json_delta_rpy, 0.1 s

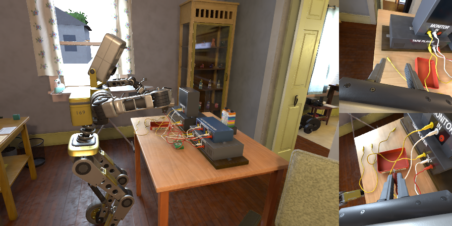R 460 31 978, 13 62 -78, 98 -21 0, 10. L 454 366 999, 74 -20 -64, -26 -96 0, 47. Base. Camera 27 -1261 1409, 33 89 -31, 94 -34 2

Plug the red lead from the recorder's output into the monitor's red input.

{"right": {"position": {"x": 8.1, "y": 6.2, "z": 0.6}, "rotation": {"roll": 0.9, "pitch": -0.2, "yaw": -6.2}, "grip": 0.07}}
